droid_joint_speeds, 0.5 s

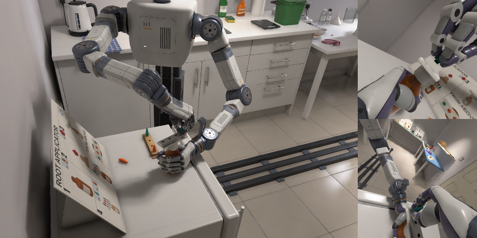R joints 82 -2 -83 60 110 -64 -46, 526 187 1027, -5 5 -100, -21 97 6, 4, tips 15 35 124, 24 53 125, 6 56 125, -10 43 56, -22 41 51. L joints 7 30 -25 92 133 -15 -18, 574 118 922, 28 -96 -6, -96 -28 -5, 0, tips 16 -35 121, 20 -55 123, 5 -44 120, -12 -49 120, -28 -62 108. Torso joints 747. Base. Camera 1333 311 1638, -81 -14 -57, -19 98 3

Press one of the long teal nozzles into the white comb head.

[0.01, 0.00, 0.01, 0.01, 0.00, -0.01, 0.01, 1.00, 0.002, 0.004, -0.002, 0.000, -0.003, 0.000, 0.000, -0.002, -0.002, 0.000, 0.000, 0.000, 0.000, 0.000, 0.000, 0.00, 0.00, 0.00, 0.00, 0.00, 0.00, 0.00, 1.00, 0.000, 0.000, 0.000, 0.000, 0.000, 0.000, 0.000, 0.000, 0.000, 0.000, 0.000, 0.000, 0.000, 0.000, 0.000, 0.000, 0.000, 0.000, 0.000]
